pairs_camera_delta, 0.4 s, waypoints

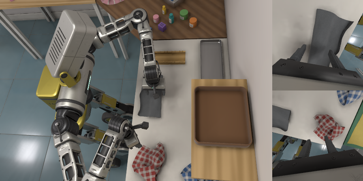R 4 225 1095, 34 45 83, 37 74 -56, 45. L 104 13 1299, 17 45 88, -98 -2 19, 76. Base. Camera 1222, -17 -45 -88

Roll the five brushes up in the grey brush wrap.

R: position x=+0 y=+0 z=+0 rotation rx=-0.1 ry=-0.1 rz=+0.0 | L: position x=+3 y=+7 z=+13 rotation rx=-0.4 ry=+0.2 rz=+0.0 grip=-4
